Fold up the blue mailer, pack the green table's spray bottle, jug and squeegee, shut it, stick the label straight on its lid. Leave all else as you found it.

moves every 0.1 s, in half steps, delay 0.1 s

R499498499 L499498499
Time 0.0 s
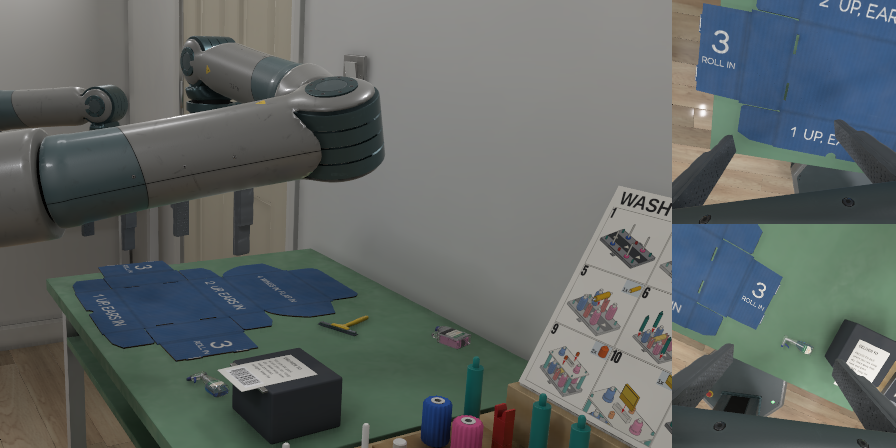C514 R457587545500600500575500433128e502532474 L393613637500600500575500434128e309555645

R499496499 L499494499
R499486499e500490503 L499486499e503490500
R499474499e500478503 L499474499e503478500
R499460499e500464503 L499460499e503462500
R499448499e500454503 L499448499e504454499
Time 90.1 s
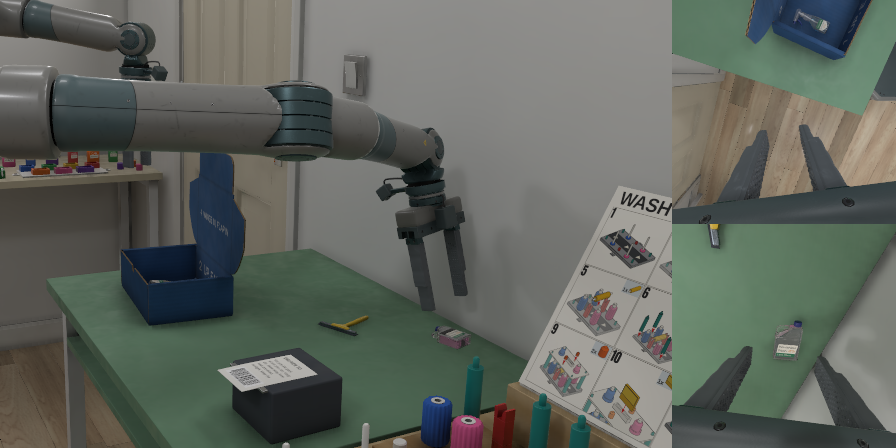C514 R555623587523597489569492572081e488537528 L396584689500600500445500416040e311505686

R508510503500496496500
hold
hold
hold
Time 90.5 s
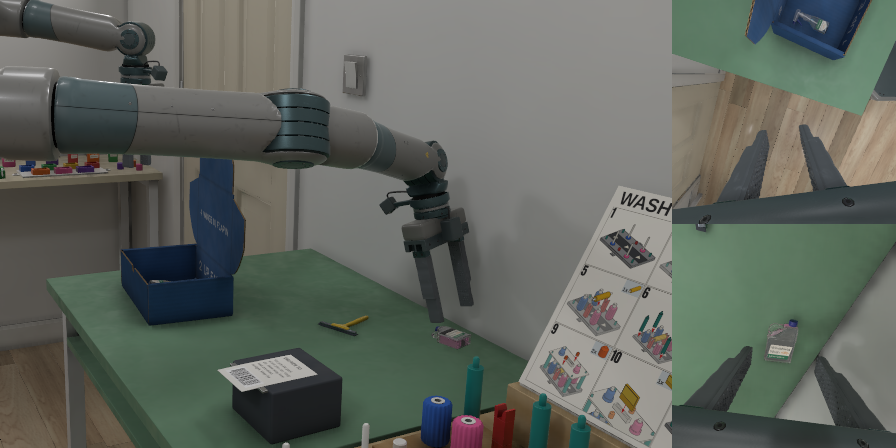C514 R558626588525596489567491574081e487540531 L396584688500600500445500416040e311505686

hold
hold
R493496503
hold
R493496503
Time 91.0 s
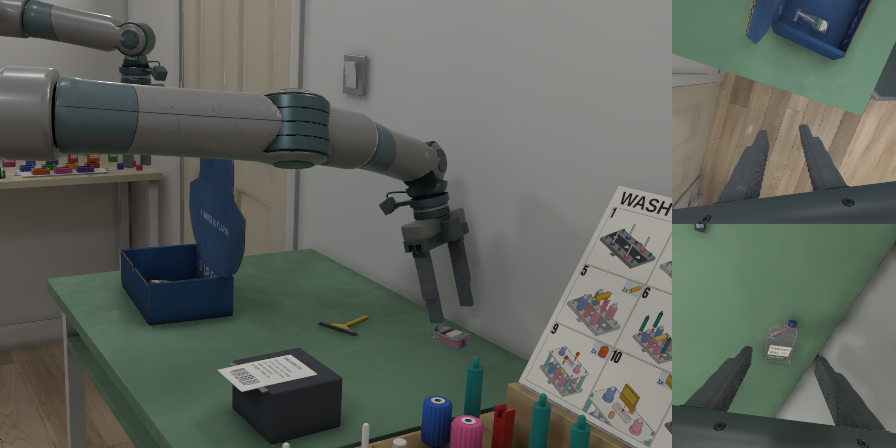C514 R558626588526596489567490574081e487540532 L396584689500600500445500416040e311505686

hold
hold
hold
R496522495490504494496
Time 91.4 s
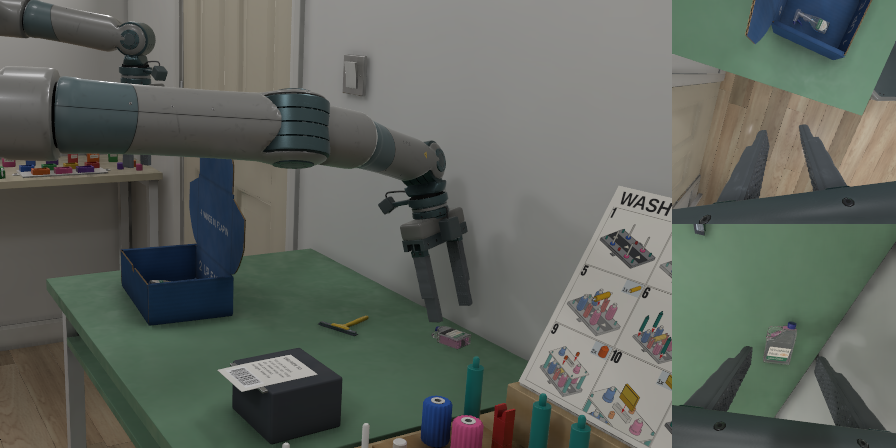C514 R557626589526596489567490574081e487540532 L396584689500600500445500416040e311505686

R497546491481506488500
R495562492481506488496
R497558493
R498536496495500497496
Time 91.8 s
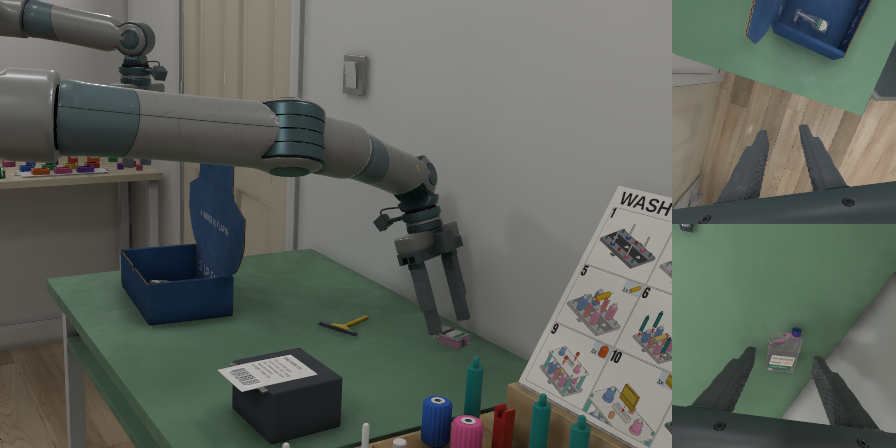C514 R557633588530594481568493573073e485544536 L396584689500600500445500416040e311505686

R496518495
R497502498500500500496
hold
R497498498500500500496
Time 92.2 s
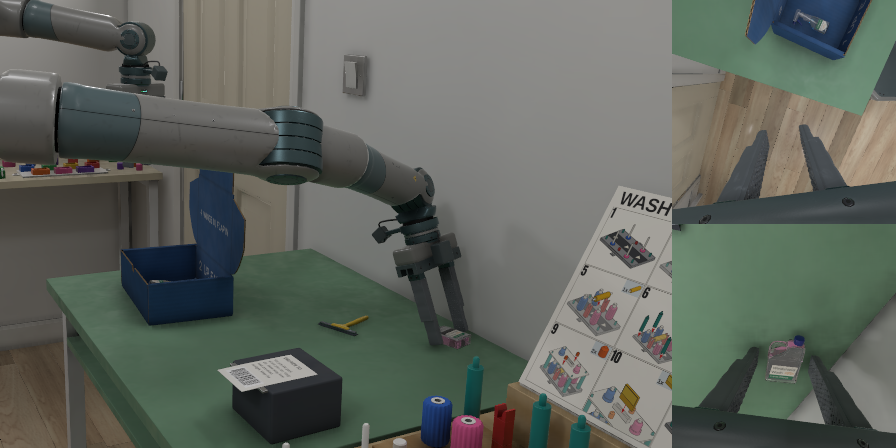C514 R557637587530593480568494573065e484547538 L396584688500600500445500416040e311505686

R497498498
R497498498501500498496
hold
R498496499500500500496
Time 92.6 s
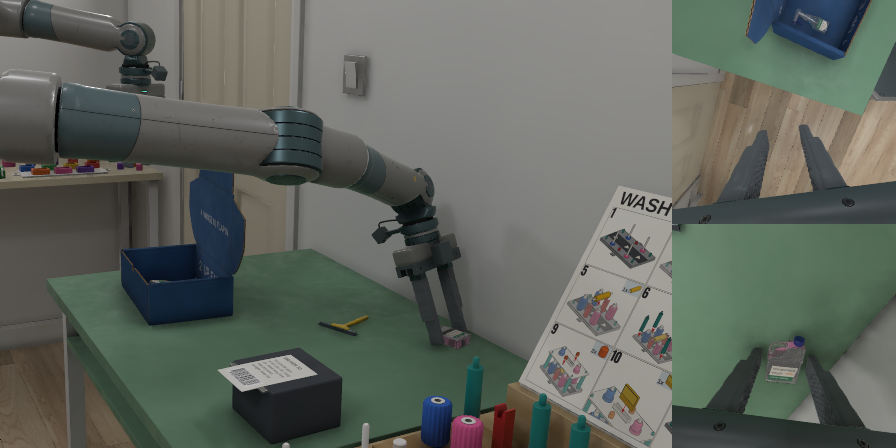C514 R557637587531593480568493573057e484547538 L396584689500600500445500416040e311505686

R498496499500500500500
R496496500500500500496
hold
R497496498500500500496
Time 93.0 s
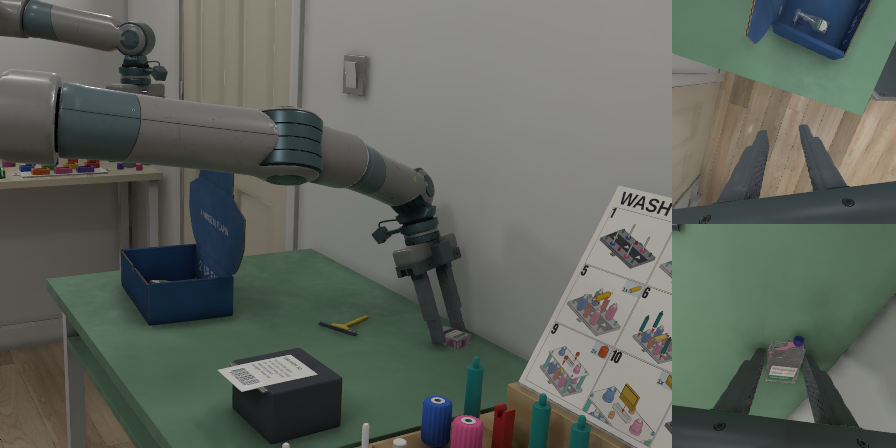C514 R557637588531593480568493573049e484547538 L396584689500600500445500416040e311505686

hold
R498496499500500500496
hold
R496498500500500500496
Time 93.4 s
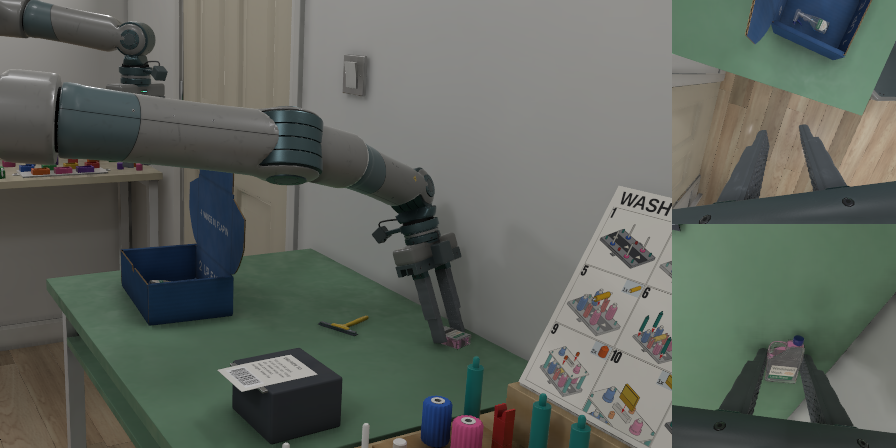C514 R557637587530593480568493573043e484547538 L396584689500600500445500416040e311505686

hold
R497498498500500500496
hold
hold
